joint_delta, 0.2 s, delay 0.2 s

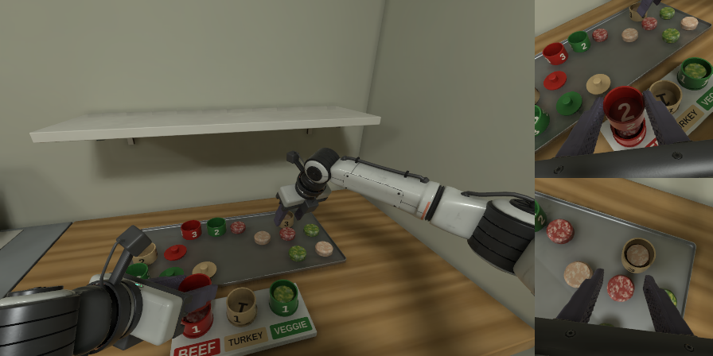R joints 86 35 -82 71 70 -66 -152, 705 -225 72, 52 8 -85, 17 -99 1, 60. L joints 95 43 -99 130 -138 59 71, 490 34 102, 64 -41 -64, -54 -84 0, 59. Torso joints 342. Base. Camera 160 -23 465, 88 -22 -41, -24 -97 0

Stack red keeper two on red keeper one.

R482498496499488518506500 L485513494516476501507498
